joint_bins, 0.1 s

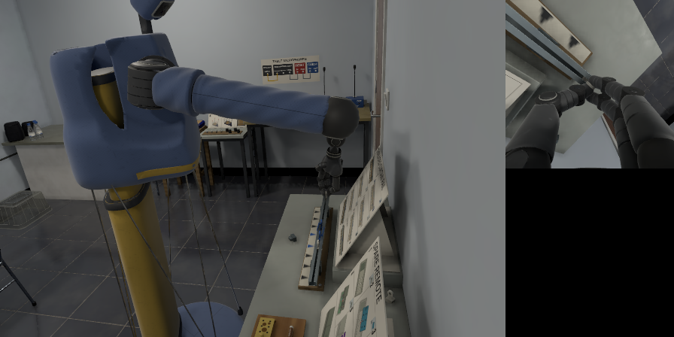R joints 78 23 -100 96 -68 -4 53, 691 35 76, -10 18 -98, -31 93 20, 0, tips 0 -5 174, 15 7 177, -15 3 176. Torso joints 827. Base. Camera 287 -1400 798, 6 93 -37, 99 -10 -10

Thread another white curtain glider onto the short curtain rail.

127 131 129 130 130 127 127 0 128 128 128 128 128 128 128 128 128 128 128 128 128
